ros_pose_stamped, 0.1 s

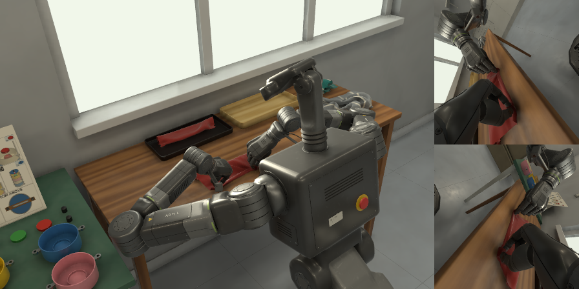R 426 -74 19, 39 0 -92, 0 100 1, 0, tips 15 40 123, 17 55 125, 7 45 63, -11 43 56, -22 42 51. L 420 98 20, 39 -1 -92, 1 100 0, 0, tips 15 -40 124, 16 -56 125, 7 -44 67, -10 -42 60, -22 -41 54. Base. Camera -550 696 937, 71 -44 -55, -56 -82 -6
right_pose: {position: {x: 0.4264, y: -0.0742, z: 0.0190}, orientation: {x: 0.002, y: 0.980, z: 0.003, w: 0.198}}
right_gripper: {position: 0.0000}
right_thumb: {thumb_x: 0.0153, thumb_y: 0.0399, thumb_z: 0.1228}
right_index: {index_x: 0.0166, index_y: 0.0553, index_z: 0.1246}
right_middle: {middle_x: 0.0070, middle_y: 0.0450, middle_z: 0.0629}
right_ring: {ring_x: -0.0105, ring_y: 0.0426, ring_z: 0.0561}
right_little: {little_x: -0.0222, little_y: 0.0421, little_z: 0.0509}
left_pose: {position: {x: 0.4195, y: 0.0983, z: 0.0202}, orientation: {x: 0.002, y: 0.980, z: -0.003, w: 0.199}}
left_gripper: {position: 0.0000}
left_thumb: {thumb_x: 0.0152, thumb_y: -0.0403, thumb_z: 0.1235}
left_index: {index_x: 0.0161, index_y: -0.0556, index_z: 0.1252}
left_middle: {middle_x: 0.0067, middle_y: -0.0436, middle_z: 0.0673}
left_ring: {ring_x: -0.0101, ring_y: -0.0417, ring_z: 0.0599}
left_little: {little_x: -0.0218, little_y: -0.0407, little_z: 0.0543}
base: {forward: 0.0000, left: 0.0000, turn_left: 0.000}

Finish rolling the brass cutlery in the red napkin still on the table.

right_pose: {position: {x: 0.4263, y: -0.0742, z: 0.0188}, orientation: {x: 0.002, y: 0.980, z: 0.002, w: 0.198}}
right_gripper: {position: 0.0004}
right_thumb: {thumb_x: 0.0159, thumb_y: 0.0450, thumb_z: 0.1209}
right_index: {index_x: 0.0174, index_y: 0.0492, index_z: 0.1223}
right_middle: {middle_x: 0.0069, middle_y: 0.0452, middle_z: 0.0635}
right_ring: {ring_x: -0.0102, ring_y: 0.0428, ring_z: 0.0563}
right_little: {little_x: -0.0218, little_y: 0.0422, little_z: 0.0507}
left_pose: {position: {x: 0.4140, y: 0.0982, z: 0.0202}, orientation: {x: 0.003, y: 0.980, z: -0.003, w: 0.198}}
left_thumb: {thumb_x: 0.0153, thumb_y: -0.0428, thumb_z: 0.1228}
left_index: {index_x: 0.0167, index_y: -0.0529, index_z: 0.1245}
left_middle: {middle_x: 0.0067, middle_y: -0.0438, middle_z: 0.0668}
left_ring: {ring_x: -0.0101, ring_y: -0.0417, ring_z: 0.0600}
left_little: {little_x: -0.0209, little_y: -0.0407, little_z: 0.0536}
base: {forward: -0.0001, left: -0.0001, turn_left: 0.000}
